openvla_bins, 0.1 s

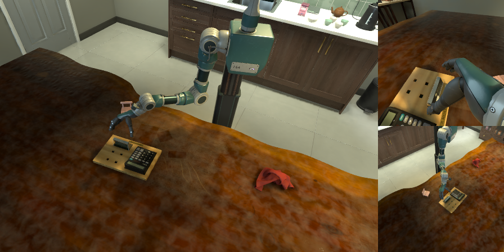R -365 33 1284, -24 95 18, -94 -27 20, 96, tips 15 -17 121, 21 110 122, 4 110 123, -13 111 119, -28 108 99. Base. Camera 1840, 7 -70 -71

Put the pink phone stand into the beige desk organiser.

128 128 128 128 128 128 255 128 128 128 128 128 128 128 128 128 128 128 128 128 128 128 128 128 128
